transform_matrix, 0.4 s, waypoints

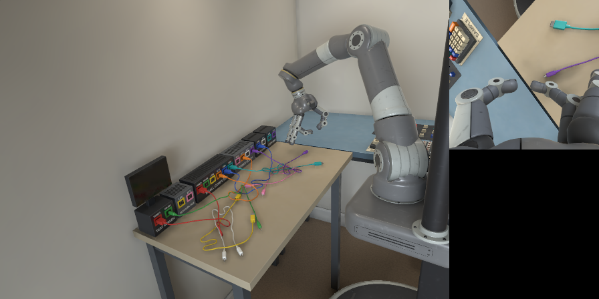R 483 -330 97, -35 -10 -93, 58 76 -30, 23, tips 0 -24 158, 30 125 156, 0 22 160, -30 125 157. Base. Camera -143 940 653, 63 -67 -40, -76 -64 -13
matrix: -0.737 0.578 -0.350 0.483 0.642 0.760 -0.098 -0.330 0.209 -0.297 -0.932 0.097; gripper: 0.023; thumb: 0.000 -0.024 0.158; index: 0.030 0.125 0.156; middle: 0.000 0.022 0.160; ring: -0.030 0.125 0.157
base: 0.000 0.000 0.000

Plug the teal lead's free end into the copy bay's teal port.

matrix: -0.185 0.964 -0.192 0.460 0.973 0.206 0.099 -0.275 0.135 -0.168 -0.976 0.082
